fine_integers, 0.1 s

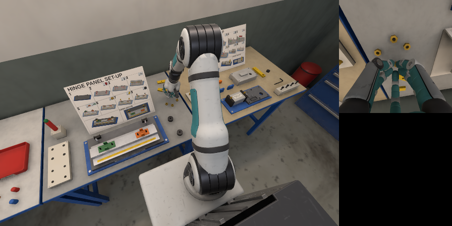R 629 -118 54, 15 7 -99, 88 45 17, 14, tips 0 -17 148, 14 -4 147, 8 11 147, -9 12 147, -14 -4 147. Base. Head -23 55. Camera 9 157 818, 52 -23 -82, -40 -92 0
62900,-11781,5376,15804,25922,2094,1446,0,-1694,14754,1373,-422,14660,846,1146,14684,-871,1161,14681,-1377,-422,14659,0,0,0,-4090,9677

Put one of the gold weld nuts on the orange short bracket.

61009,-12531,5769,15654,26984,495,1378,0,-1479,14672,1396,-435,14673,869,1166,14698,-895,1179,14695,-1402,-434,14672,9,12,1,-4089,9675
